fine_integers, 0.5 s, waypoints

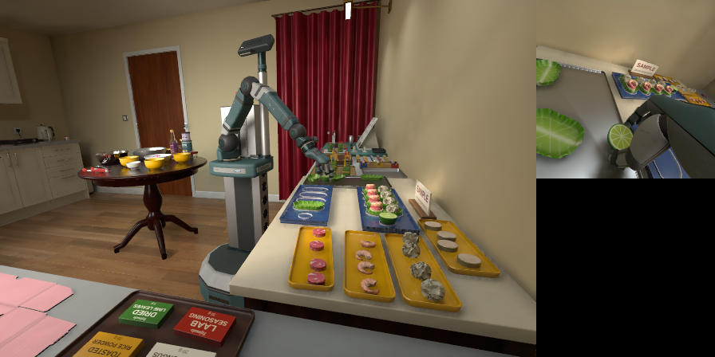R 188 588 43, -22 14 -97, 56 83 0, 26, tips 15 18 125, 15 74 125, 6 44 69. Base. Camera 1324 855 314, -88 -43 -23, -43 90 -4
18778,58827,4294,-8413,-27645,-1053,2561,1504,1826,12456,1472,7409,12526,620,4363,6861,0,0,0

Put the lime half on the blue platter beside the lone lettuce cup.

36279,60077,8610,-11789,-26508,-1525,1062,1513,2212,12356,1517,6950,12476,617,4365,6913,2,0,3
